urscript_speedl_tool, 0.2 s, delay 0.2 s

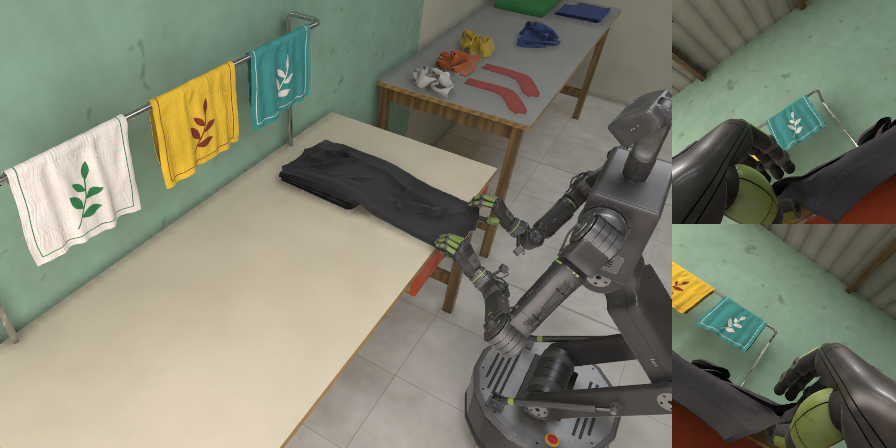R 504 1157 1511, -89 21 41, -19 -98 9, 27, tips 15 25 124, 21 66 125, 4 68 125, -13 64 122, -28 63 109. L 374 1158 1328, -74 20 64, 15 98 -13, 24, tips 15 -25 124, 21 -63 126, 4 -65 125, -13 -65 121, -27 -71 109. Base. Camera 1968, 2 63 77, 100 -3 0

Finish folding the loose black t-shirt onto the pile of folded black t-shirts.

speedl(in_tool([0.000, 0.000, 0.000, 0.00, 0.00, 0.00]), a=5) # right
rq_move(214) # right
set_thumb([0.000, 0.011, 0.000]) # right
set_index([0.000, -0.012, 0.000]) # right
set_middle([0.000, -0.012, 0.000]) # right
set_ring([0.000, -0.018, 0.000]) # right
set_little([0.002, -0.016, 0.000]) # right
speedl(in_tool([0.000, 0.000, 0.000, 0.00, 0.00, 0.00]), a=5) # left
rq_move(231) # left
set_thumb([0.000, -0.016, 0.000]) # left
set_index([0.000, 0.018, 0.001]) # left
set_middle([0.000, 0.015, 0.000]) # left
set_ring([0.000, 0.016, 0.000]) # left
set_little([0.000, 0.021, 0.000]) # left
set_base([0.000, 0.000, 0.00])
